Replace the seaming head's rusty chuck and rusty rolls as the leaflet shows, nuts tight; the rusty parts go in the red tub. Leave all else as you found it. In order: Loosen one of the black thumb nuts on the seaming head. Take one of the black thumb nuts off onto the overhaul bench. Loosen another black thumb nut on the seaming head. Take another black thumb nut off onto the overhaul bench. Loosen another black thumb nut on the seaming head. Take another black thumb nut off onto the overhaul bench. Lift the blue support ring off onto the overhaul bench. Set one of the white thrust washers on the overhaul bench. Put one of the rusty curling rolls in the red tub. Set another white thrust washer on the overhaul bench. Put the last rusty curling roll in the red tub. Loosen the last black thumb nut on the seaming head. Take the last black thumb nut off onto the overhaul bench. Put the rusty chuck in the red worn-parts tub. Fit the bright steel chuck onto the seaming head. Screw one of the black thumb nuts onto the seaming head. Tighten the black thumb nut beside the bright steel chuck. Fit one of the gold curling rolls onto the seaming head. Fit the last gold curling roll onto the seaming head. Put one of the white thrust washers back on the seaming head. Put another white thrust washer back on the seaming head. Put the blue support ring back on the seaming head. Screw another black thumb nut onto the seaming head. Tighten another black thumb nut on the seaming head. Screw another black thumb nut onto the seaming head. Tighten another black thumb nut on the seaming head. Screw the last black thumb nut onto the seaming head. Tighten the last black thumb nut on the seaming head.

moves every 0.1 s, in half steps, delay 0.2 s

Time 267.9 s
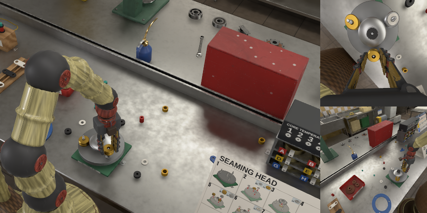C547 R470837507500600500586500550040e441686449

R501520498
R501514498
R501512498
hold
R501500498
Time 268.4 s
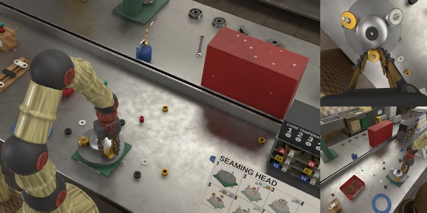C547 R470843507500600500586500550040e443688453

hold
hold
R501500498500500500510
R501500498500500500507
hold
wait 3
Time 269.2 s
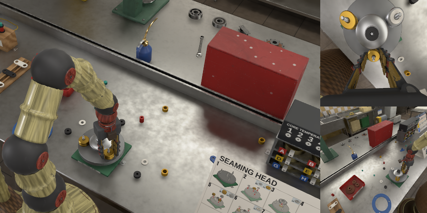C547 R470843507500600500586500550041e444689454

hold
hold
R500486496
R499466497
R499448497
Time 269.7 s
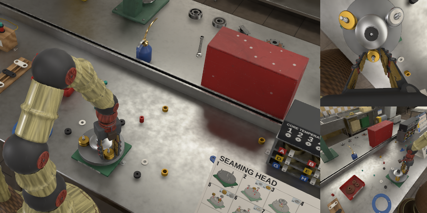C547 R470844507500600500586500550048e444689454

R499438497
R508436497
R520434499
R549446502
R580468506
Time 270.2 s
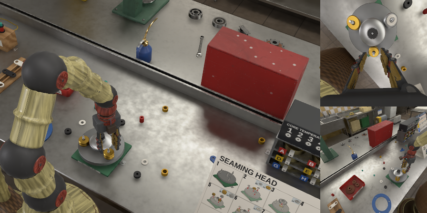C547 R470832507500600501586499550047e440684445

R606490505
R616500507
R612514505
R597536504
R573566501
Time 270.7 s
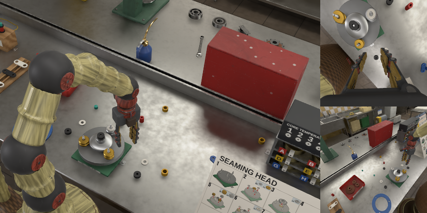C547 R490825509499600500587501550047e446684447

R541592499
R514600497
R500590496
R499568497
R499548497
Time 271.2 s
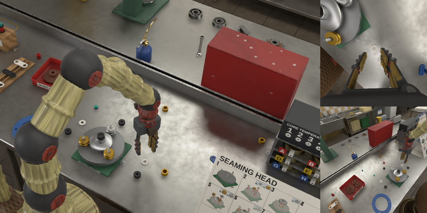C547 R505844510499600500587501550048e463695462

R499528497
hold
hold
hold
hold
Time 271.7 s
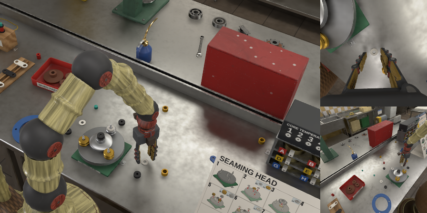C547 R505854510500600500586500550048e465699466

hold
hold
R503508499
R502516501
R502520501
R500516500
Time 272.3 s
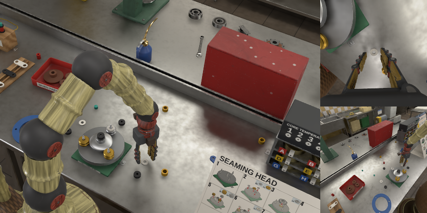C547 R505855511500600500586500550048e466700467

R499514497
R500512496
R501506496
R501502498
hold
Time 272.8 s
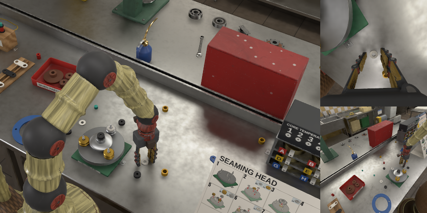C547 R505859511500600500586500550047e468702469

hold
R501498498500500500490
R501498498500500500490
R501500498500500500490
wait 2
R499500497502500501490
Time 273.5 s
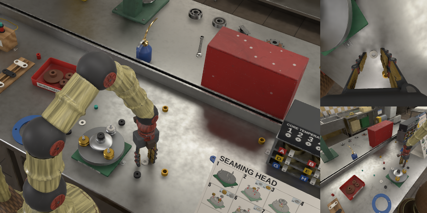C547 R506859511500600500586500550046e468702469

R499500497500500500490
R499500497500500500490
R499500497500500500490
hold
hold
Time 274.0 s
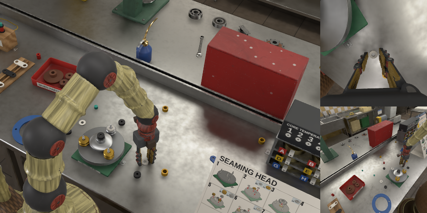C547 R506859511500600500586500550037e468702469

R499498497500500500489
hold
hold
hold
hold
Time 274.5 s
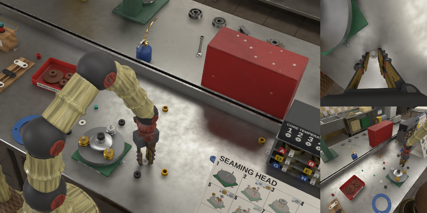C547 R505859511500600500587500550028e468702469

hold
hold
R501476498
R501452498
R501418498
R498402495
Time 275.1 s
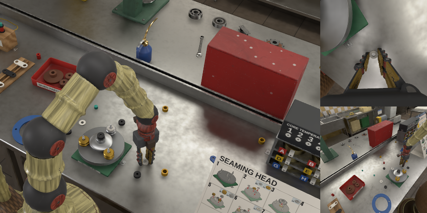C547 R505859511500600500587500550028e468702468

R497386497
R488386497499500502500
R461402495
R428426491
R402458487
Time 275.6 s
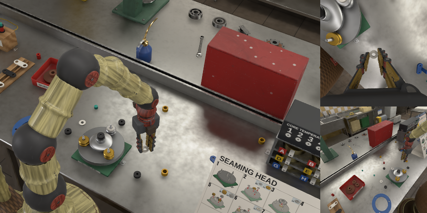C547 R504832511501600501587499550028e453688453

R389480488
R387496488
R393500488
R421510488
R450520491
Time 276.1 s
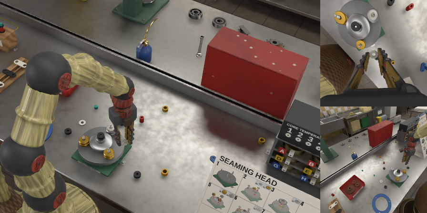C547 R479825508502600500587499550028e439683442

R479526494
R493524497
R499512497
hold
R500496496
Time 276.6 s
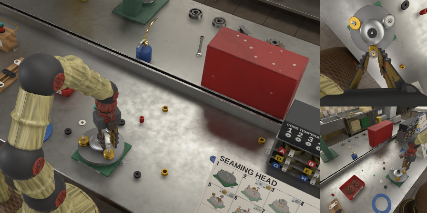C547 R470831507500600500587500550028e439684444

hold
hold
hold
hold
hold
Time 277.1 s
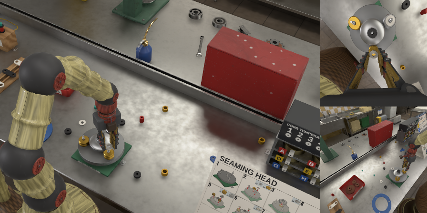C547 R470831507500600500587500550028e439684444

R499500497
R497504497
R500512496
R500518496
R501522496
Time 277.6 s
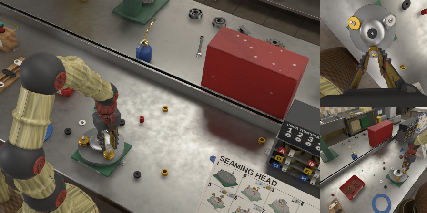C547 R470832507500600500587500550028e439684444

R499522497
R499518497
R499512497
R501508496
R501508496
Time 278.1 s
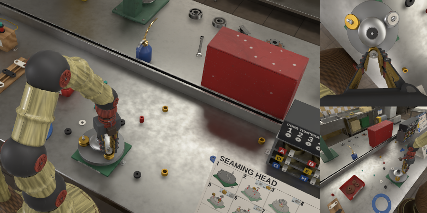C547 R470837507500600500587500550028e441686449

hold
hold
R499500497500500500517
hold
hold
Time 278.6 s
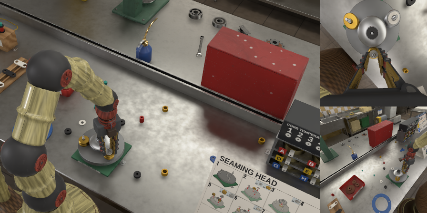C547 R470839507500600500587500550027e442687450

hold
hold
hold
hold
hold
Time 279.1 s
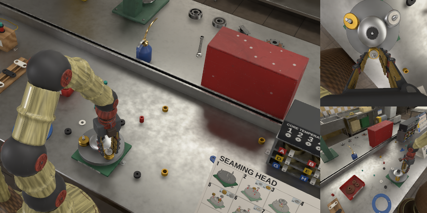C547 R470839507500600500587500550044e442687450

R501496498
R501480498
R501458498500498500500
R498440499500488500500
R493436506500476500500
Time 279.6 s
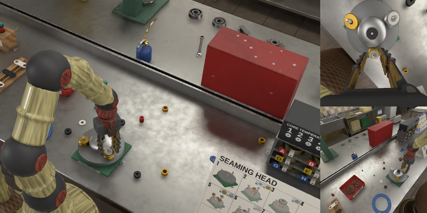C547 R470835507500600500586500550044e441685447

R477448536500456500500
R458468567500436500500
R446488588499426502500
R444496594499426502500
R442498593501428503500
